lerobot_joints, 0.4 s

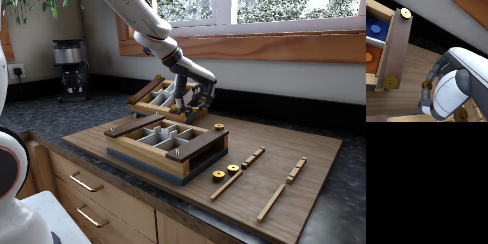R joints -20 10 111 -53 41 59, 640 139 97, 2 -1 -100, 95 -32 2, 9, tips 25 46 154, 25 88 156, 9 64 90, -14 61 80, -31 60 72. Torso joints 520. Base. Camera 76 -392 334, 65 68 -33, 72 -70 -3
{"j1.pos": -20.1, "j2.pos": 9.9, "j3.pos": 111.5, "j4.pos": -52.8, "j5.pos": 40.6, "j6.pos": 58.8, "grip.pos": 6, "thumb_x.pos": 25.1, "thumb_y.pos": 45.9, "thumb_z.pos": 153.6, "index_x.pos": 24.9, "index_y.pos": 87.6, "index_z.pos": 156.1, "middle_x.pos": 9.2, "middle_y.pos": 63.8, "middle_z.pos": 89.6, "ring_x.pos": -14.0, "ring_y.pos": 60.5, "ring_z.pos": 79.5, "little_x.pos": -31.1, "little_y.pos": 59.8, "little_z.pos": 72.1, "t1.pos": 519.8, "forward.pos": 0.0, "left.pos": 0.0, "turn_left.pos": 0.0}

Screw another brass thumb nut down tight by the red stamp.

{"j1.pos": -30.1, "j2.pos": 3.9, "j3.pos": 116.2, "j4.pos": -51.6, "j5.pos": 43.6, "j6.pos": 57.8, "grip.pos": 0, "thumb_x.pos": 26.3, "thumb_y.pos": 61.6, "thumb_z.pos": 147.4, "index_x.pos": 27.9, "index_y.pos": 72.0, "index_z.pos": 148.2, "middle_x.pos": 9.2, "middle_y.pos": 63.2, "middle_z.pos": 89.8, "ring_x.pos": -14.2, "ring_y.pos": 60.9, "ring_z.pos": 79.4, "little_x.pos": -30.4, "little_y.pos": 59.5, "little_z.pos": 72.4, "t1.pos": 519.8, "forward.pos": -0.1, "left.pos": -0.2, "turn_left.pos": 0.0}
